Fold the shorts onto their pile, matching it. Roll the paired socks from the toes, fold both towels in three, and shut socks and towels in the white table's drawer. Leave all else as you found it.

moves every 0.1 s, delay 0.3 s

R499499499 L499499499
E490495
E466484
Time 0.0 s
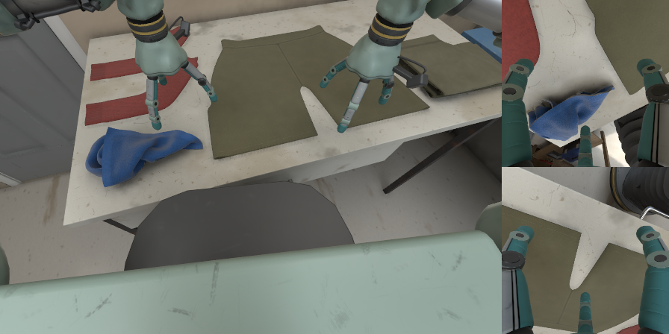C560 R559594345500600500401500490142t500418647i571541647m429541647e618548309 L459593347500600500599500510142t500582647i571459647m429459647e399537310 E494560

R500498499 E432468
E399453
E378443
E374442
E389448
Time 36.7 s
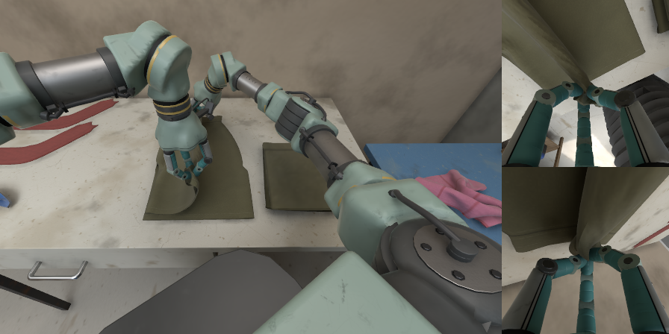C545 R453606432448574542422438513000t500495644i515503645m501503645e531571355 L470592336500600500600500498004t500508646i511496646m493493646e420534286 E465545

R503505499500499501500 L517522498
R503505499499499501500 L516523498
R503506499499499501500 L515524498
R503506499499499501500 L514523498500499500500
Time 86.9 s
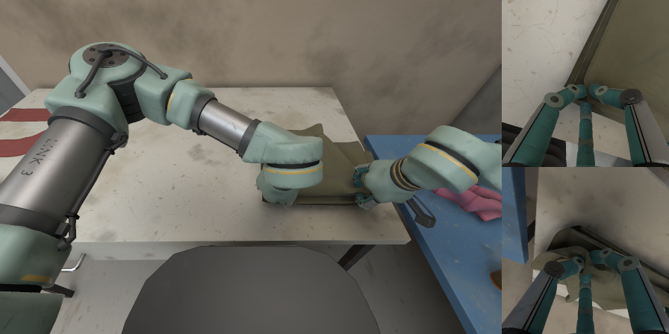C548 R570610328501590543400500501005t500499646i512507646m486508645e635558279 L516610329500590544551462577005t500513645i505499647m489495646e452541327 E500548

hold
R499499499
hold
hold
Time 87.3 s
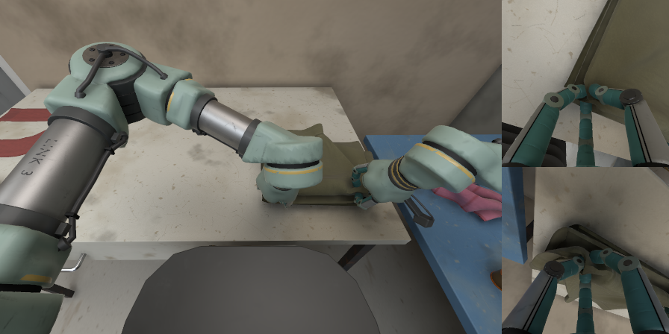C548 R570611328501591543400500501005t500499646i512507646m486508645e635558280 L516610329500590544551462577005t500513645i505499647m489495646e452541327 E500548

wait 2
Rt500524482i470482477m529483479 L498500499500500500500t500478486i468517470m530516475
Rt500507492i483490488m516491489 Lt500491493i483507485m517509487
Rt500483499i506503498m495503499 Lt500512500i511492498m493495498
Rt500466501i519512501m482511502 Lt500523502i526482500m479486501
Rt500467501i522515502m480515503 Lt500525503i530480501m477485502
Rt500478500i517511502m483511502 L500498499t500520502i522486501
Rt500492500i507504501m493504501 Lt500506500i509495500
Rt500498500i501501500m499500500 Lt500499500m496497501
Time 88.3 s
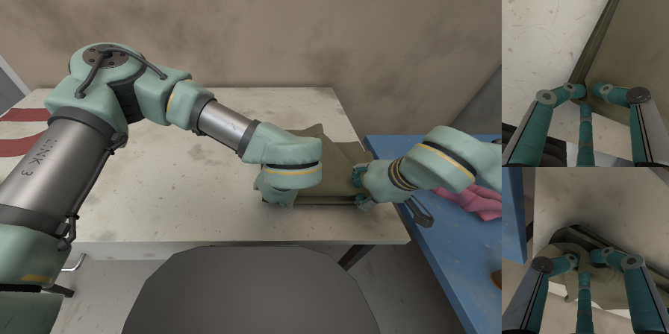C548 R570611328501591542400500501035t500475647i522513645m477513645e635558279 L516611329500590544551462577035t500529646i519489646m478488645e451542327 E500548

Lm500500501
Rt500501500 Li499500500m501501500
Lm502501500
hold
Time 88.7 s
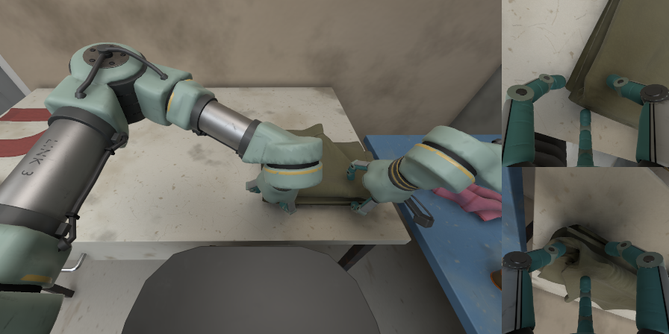C548 R570611328501591542400500501061t500462646i533519646m467519647e635558279 L516611329500590544551462577062t500539647i534481646m466480647e452542327 E500548

R499498498 L499498498
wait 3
R499498498 L499498498
hold
R499498498
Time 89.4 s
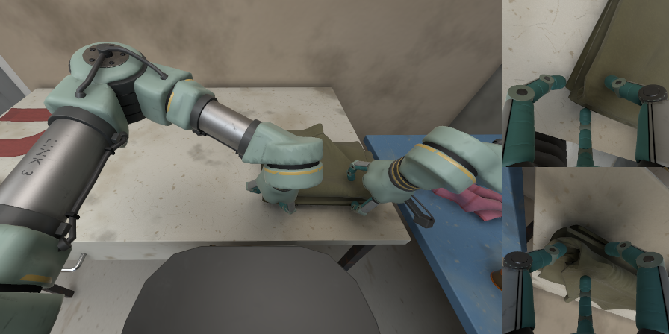C548 R570611328501591542400500501060t500462646i533519646m467519647e635558279 L516610329500590544551462577061t500538647i533481646m467481647e452541327 E500548

R499498498 L499498498
R499497498 L499498498
R499496497499500500500 L499496497499500500500
R499493496497500500500 L499494496498500500500
R499490495495500500500 L499491495496500500500
R499488494494500500500 L499488494494500500500
R499485494492500500500 L499485494493500500500
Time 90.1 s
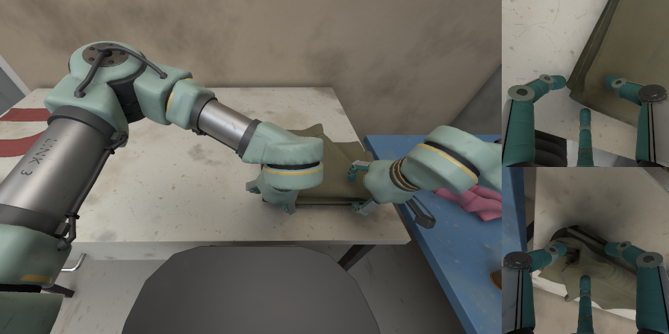C548 R570610328501591542400500501060t500462646i533519646m467519647e635558279 L516610328500590543551462577061t500538647i533481646m467481647e452541327 E500548

R499483494492500500500 L499483494492500500500
R499482495491500500500 L499482495492500500500
R499480496491500500500 L498481496492500500500
R499479499491500500500 L495480499493500500500
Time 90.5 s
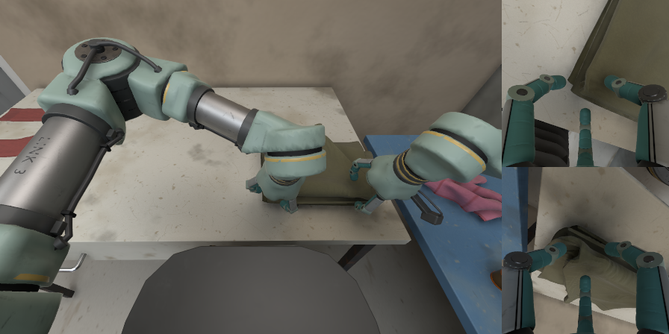C548 R570606326500594535400500501060t500462646i533519646m467519647e634555280 L516606327500593537551468580061t500538647i533481646m467481647e450540327 E500548

R498477501491500500500 L490478501493500500500
R498475505492500500500 L483476504493500500500
R499473507492500500500 L476473507493500500500
R499471510491500500500 L468471510493500499500
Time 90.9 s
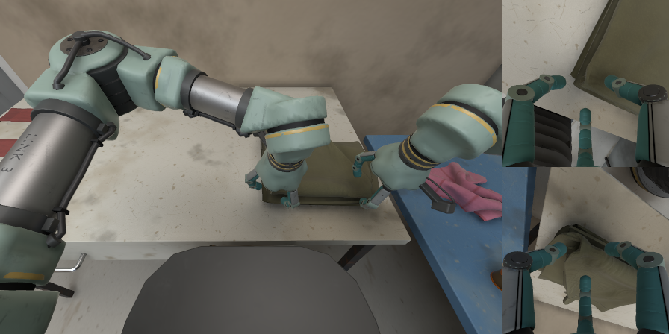C548 R570600325500597526400500502060t500462646i533519646m467519647e633552282 L515601326500596529551475582061t500538647i533481646m467481647e447537327 E500548

R499470511491500500500 L463469511492500499500
R499468513491500500500 L458468513492500500500
R499468514491500500500 L456468513493500500500
R499469514491500500500 L455469514493500500500
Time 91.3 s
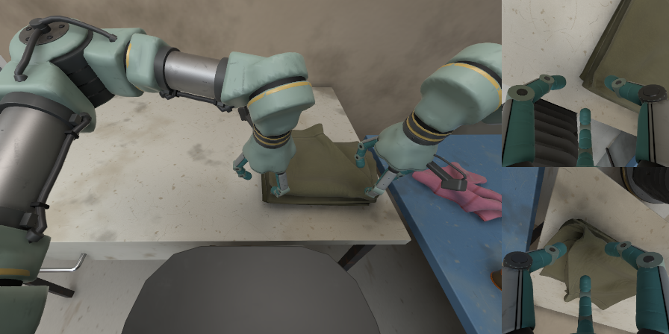C548 R570592328500599516400500502060t500462646i533519646m467519647e631547286 L507592329500598522551481584061t500538647i533481646m467481647e437533325 E500548

R499471514492500500500 L456471513494500500500
R499473513493500500500 L458473513494500500500
R499476512494500500500 L462476512495500500500
R499479509 L468480510496500500500
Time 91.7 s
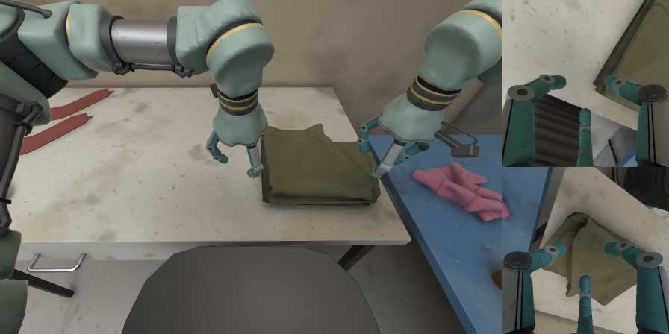C548 R570583332500600507400499502060t500462646i533519646m467519647e627541290 L494583333501599514551488585061t500538647i533481646m467481647e423528321 E500548

R499484507497500500500 L475484507497500500500
L484490504
hold
R500497500
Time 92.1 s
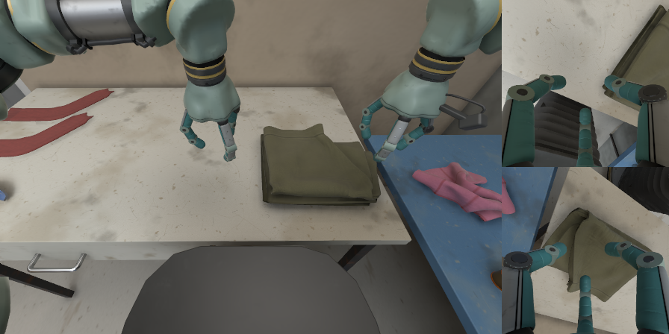C548 R570577335499600502400499502060t500462646i533519646m467519647e624537292 L484577336501600510551491585061t500538647i533481646m467481647e416525318 E500548

hold
hold
hold
hold
hold
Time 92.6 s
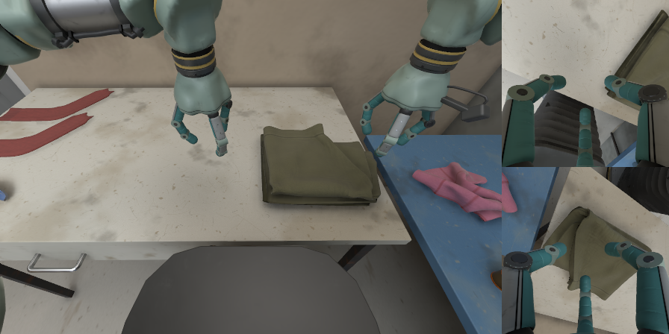C548 R570576336499600501400499502060t500462646i533519646m467519647e623535293 L481576337500600509551492586061t500538647i533481646m467481647e413524316 E500548

L498499499
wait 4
R494501506500497499500
R490504513500493499500
R484507521500489499500
R481509526500486500500
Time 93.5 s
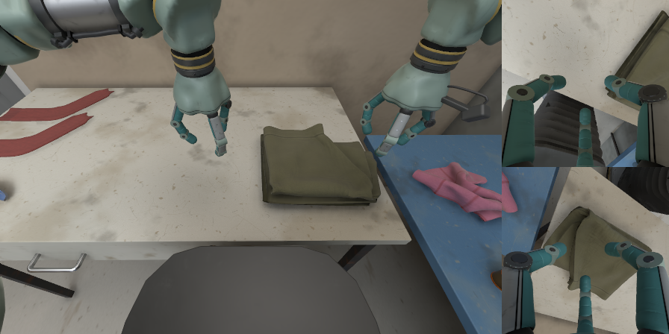C548 R570576336499600501400499502060t500462646i533519646m467519647e623535293 L481576337500600509551492586061t500538647i533481646m467481647e413524316 E500548

R478511531500484500500
R477512534500483500500
R475514536500482500500 L499499498
R475515538500481500500
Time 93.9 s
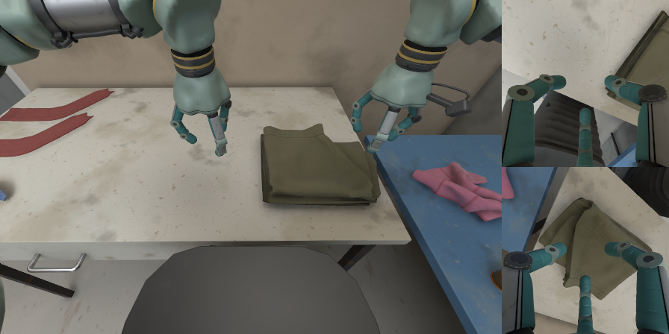C548 R566578342500600500400500490060t500462646i533519646m467519647e617535299 L481576337500600509551492586061t500538647i533481646m467481647e413524316 E500548

R474516539500481500500
R475517539501481500500
R475517538501481500500
R476518537501482500500
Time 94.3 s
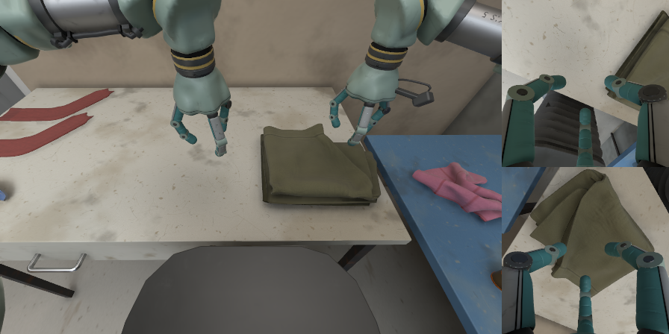C548 R560582352500600499403500474060t500462646i533519646m467519647e610536305 L481576337500600509551492586061t500538647i533481646m467481647e413524316 E500548

R478518535501483499500
R480518533501484499500
R482518529501486500500
R485518525501488500500
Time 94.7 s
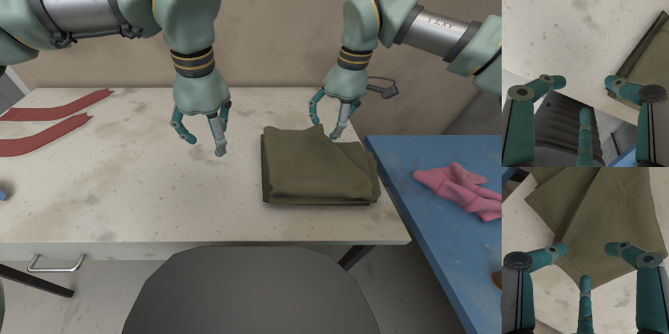C548 R551589366500600499412500453060t500462646i533519646m467519647e597538315 L481576337500600509551492586061t500538647i533481646m467481647e413524316 E500548

R489517520501491500500
R492517515501494500500
R496516510
R499516507
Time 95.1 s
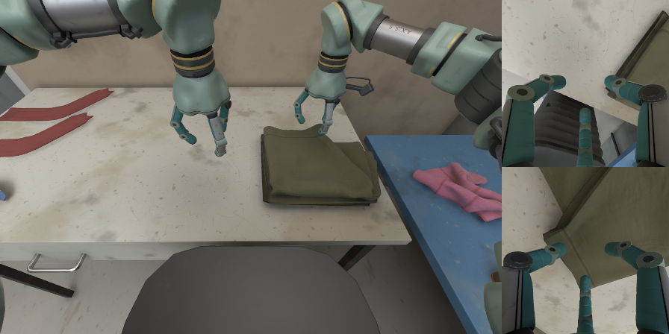C548 R546594375501600499420500440060t500462646i533519646m467519647e588540320 L481576337500600509551492586061t500538647i533481646m467481647e413524316 E500548

R502516504
R504516503
R505515502
R506515502
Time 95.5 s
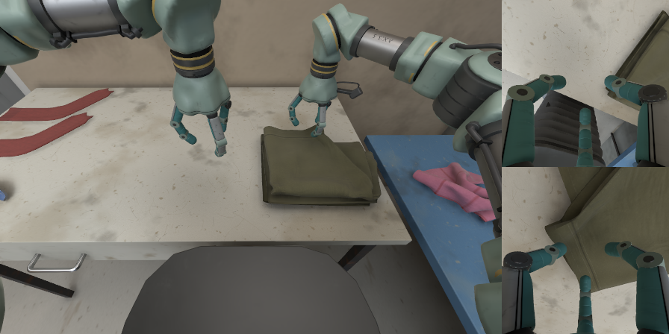C548 R545600379501600500422500437060t500462646i533519646m467519647e585544321 L481576337500600509551492586061t500538647i533481646m467481647e413524316 E500548

R506515501
R506514502
R506512502
R506512502
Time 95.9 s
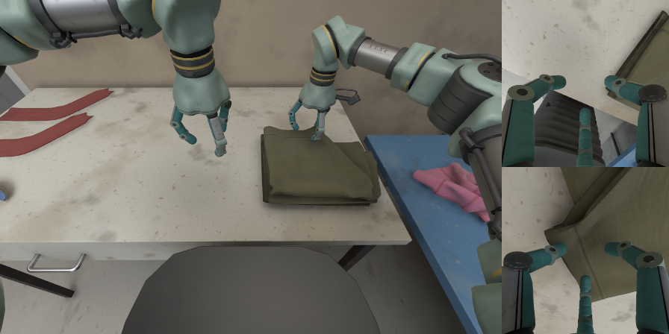C548 R546605380500600500422500437060t500462646i533519646m467519647e586547321 L481576337501600509551492586061t500538647i533481646m467481647e413524316 E500548

R506511502
R505510502
R505508502
R504507501
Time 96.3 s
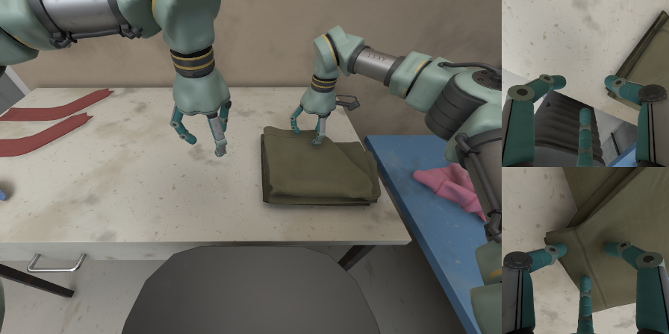C548 R548610381500600500422500437060t500462646i533519646m467519647e586550321 L481576337501600509551492586061t500538647i533481646m467481647e413524316 E500548

R504506501i500497501
hold
R503506501i500496501
R503506501t500499501i500495501
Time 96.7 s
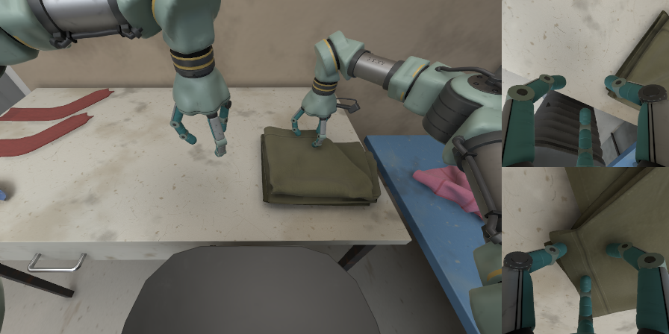C548 R549611382500600500422500437061t500463646i533522646m467520647e586550322 L481576337501600509551492586061t500538647i533481646m467481647e413524316 E500548

Ri500494501m500498500
R503505500t500498501i500493501
R502503500m500497500
R500501499t500498500i500492501
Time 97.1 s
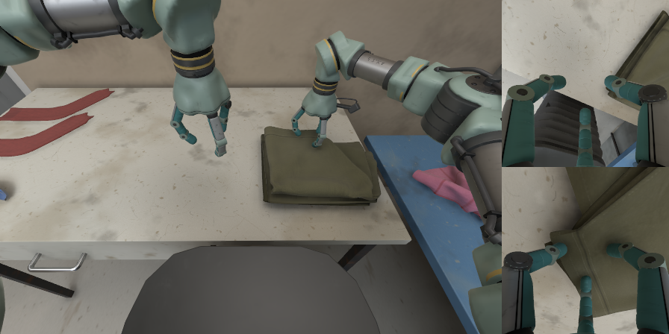C548 R550611383500600499422500437061t500463647i533522646m467520646e586551322 L481576337501600509551492586061t500538647i533481646m467481647e413524316 E500548

R497496497i500492501
R494490494
R490482492i500494500
R487475490
R484470489t500501500i500501500m500501501
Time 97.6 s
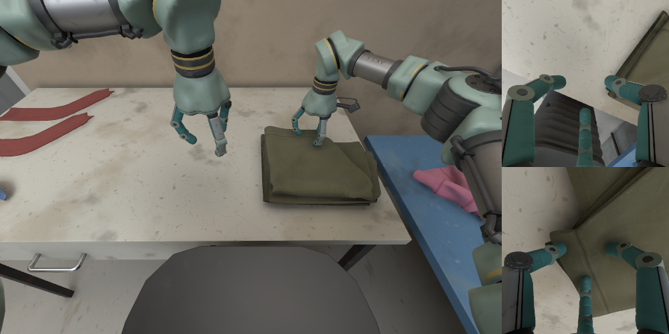C548 R549611382500600499422500437060t500461647i533518647m467518646e586550322 L481576337501600508551492586061t500538647i533481646m467481647e413524316 E500548

R482467487i500504499m500501500
R481466487i500505500m500501500
R480466487
R481466487i500502500
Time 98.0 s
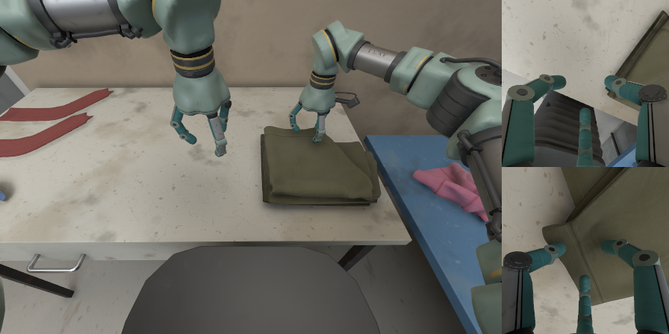C548 R545604380501600500422501437059t500461647i533514647m467518647e585545321 L481576337500600509551492586061t500538647i533481646m467481647e413524316 E500548

R481467488
R483469488
R485472489
R487476491
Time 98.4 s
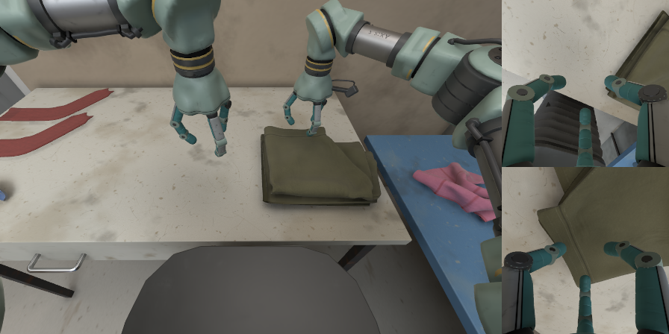C548 R540595377501600500422501437060t500462647i533518647m467519647e584540321 L481576337501600509551492586061t500538647i533481646m467481647e413524316 E500548

R490481493
R493487495
hold
hold
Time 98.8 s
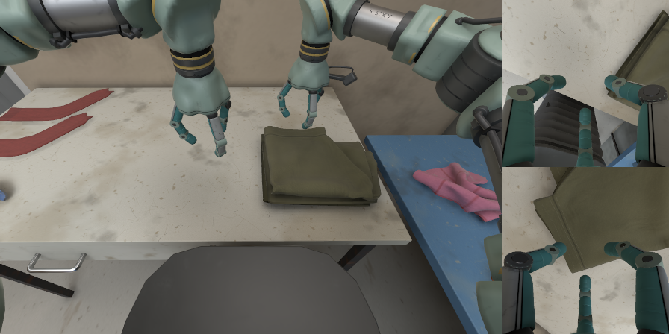C548 R535586373501600500422501437060t500462647i533519647m467519647e581533321 L481576337501600509551492586061t500538647i533481646m467481647e413524316 E500548

hold
R500498498
hold
E498500
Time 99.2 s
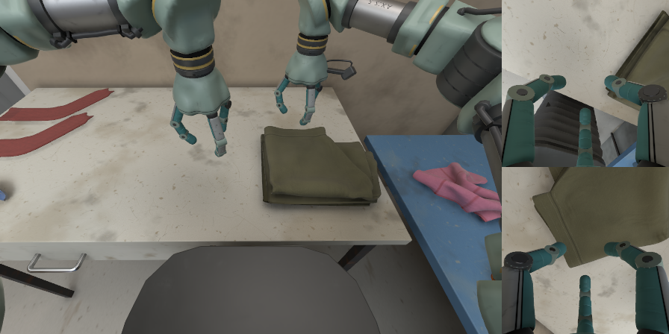C548 R533583373501600500422500437060t500462647i533519647m467519647e580533320 L481576337501600509551492586061t500538647i533481646m467481647e413524316 E500548

E486496
E462489
E431479
E399469
E371461
E350455
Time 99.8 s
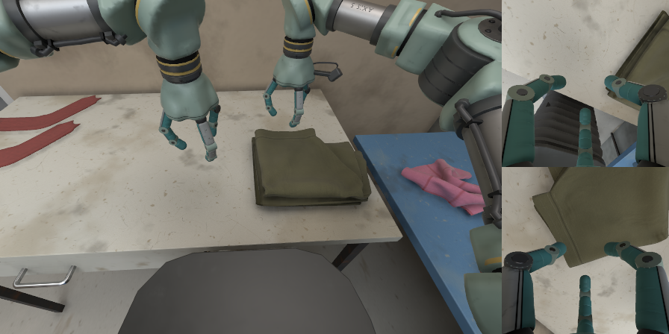C546 R516584375501600500430500428060t500462647i533519647m467519647e569533329 L469576333499600509541492591061t500538647i533481646m467481647e403525304 E493546

E338451
E335450
E342452
E358457
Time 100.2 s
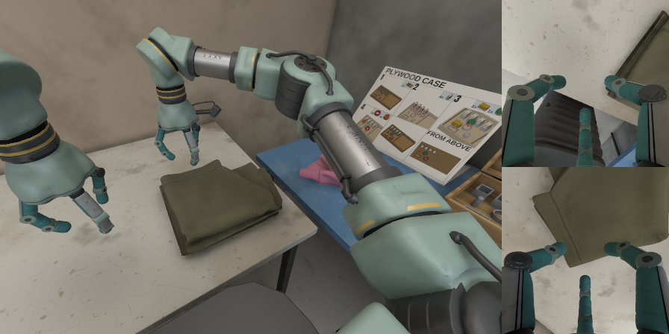C536 R436587359500600500481500402060t500462647i533519647m467519647e506536350 L419580298495600507484492598061t500538647i533481646m467481647e380528238 E460536

E382464
E413474
E448484
hold
